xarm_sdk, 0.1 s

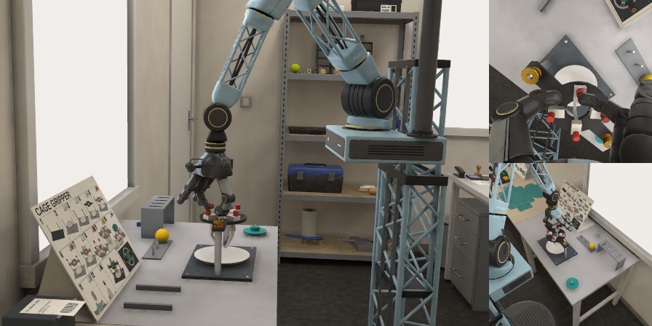R 559 253 176, 2 0 -100, 64 -77 1, 27, tips 0 -28 158, 30 122 159, 0 23 158, -30 125 157. Base. Camera 515 1873 574, -3 -99 -15, -100 2 3
arm.set_servo_cartesian([558.8, 252.6, 175.9, 179.2, -1.2, 39.6])
arm.set_gripper_position(151)
arm.move_thumb(0.0, -27.6, 157.8)
arm.move_index(30.3, 122.2, 159.3)
arm.move_middle(0.0, 22.7, 157.9)
arm.move_ring(-30.3, 124.8, 156.8)
base.move(0.0, 0.0, 0.0)

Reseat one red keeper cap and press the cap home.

arm.set_servo_cartesian([557.7, 253.7, 168.3, 180.0, -0.9, 39.8])
arm.set_gripper_position(203)
arm.move_thumb(0.0, -27.5, 157.7)
arm.move_index(30.3, 125.3, 156.3)
arm.move_middle(0.0, 31.7, 166.9)
arm.move_ring(-30.3, 124.9, 156.7)
